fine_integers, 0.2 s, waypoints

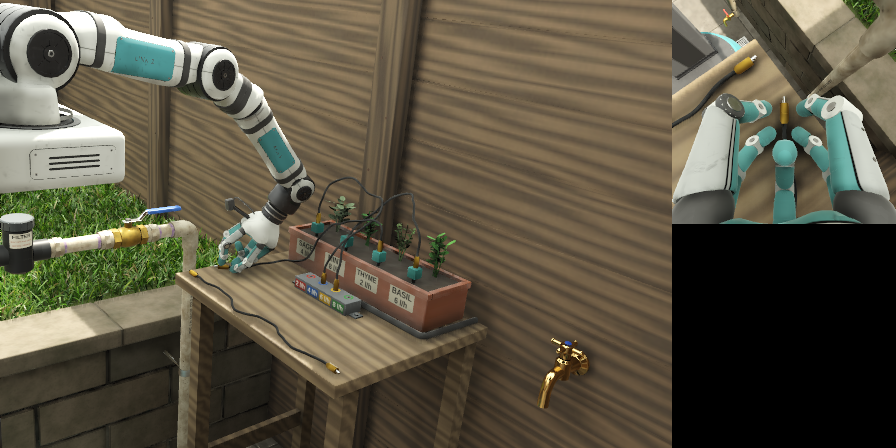R 597 222 816, -43 32 -84, 90 6 -44, 34, tips 0 -37 147, 35 -11 147, 12 13 146, 13 -17 93, -16 -8 146. Camera -270 -1042 1432, 65 69 -31, 75 -66 10
59668,22177,81553,-18327,-18077,1165,3402,0,-3671,14692,3508,-1095,14717,1173,1282,14567,1279,-1658,9331,-1598,-765,14593

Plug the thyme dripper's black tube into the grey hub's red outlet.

59492,22221,81111,-18333,-18066,1177,3514,0,-3722,14614,3473,-1095,14729,973,1682,14867,1258,-1706,9395,-1898,-265,14793
